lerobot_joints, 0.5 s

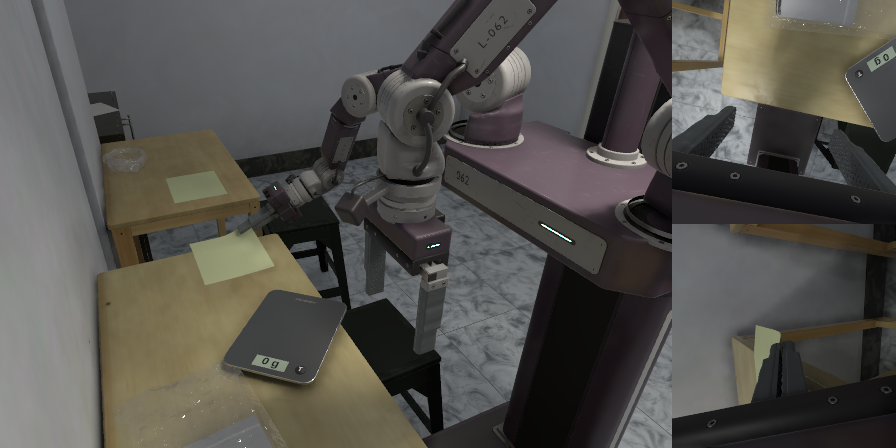R joints 67 98 61 107 52 -81, 444 -583 12, 87 -10 -49, -50 -18 -85, 2. L joints -17 30 111 0 39 17, 402 83 234, 0 0 -100, 0 -100 0, 110. Torso joints 742. Camera 669 478 626, -36 -79 -49, -91 42 0
{"right_j1.pos": 66.8, "right_j2.pos": 98.2, "right_j3.pos": 60.8, "right_j4.pos": 107.2, "right_j5.pos": 52.3, "right_j6.pos": -81.0, "right_grip.pos": 2, "left_j1.pos": -16.8, "left_j2.pos": 29.8, "left_j3.pos": 110.8, "left_j4.pos": 0.0, "left_j5.pos": 39.3, "left_j6.pos": 16.8, "left_grip.pos": 100, "t1.pos": 742.2}

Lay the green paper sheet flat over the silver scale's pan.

{"right_j1.pos": 66.6, "right_j2.pos": 84.1, "right_j3.pos": 81.4, "right_j4.pos": 112.3, "right_j5.pos": 56.8, "right_j6.pos": -95.8, "right_grip.pos": 3, "left_j1.pos": -16.8, "left_j2.pos": 29.8, "left_j3.pos": 110.9, "left_j4.pos": 0.0, "left_j5.pos": 39.3, "left_j6.pos": 16.8, "left_grip.pos": 100, "t1.pos": 742.2}
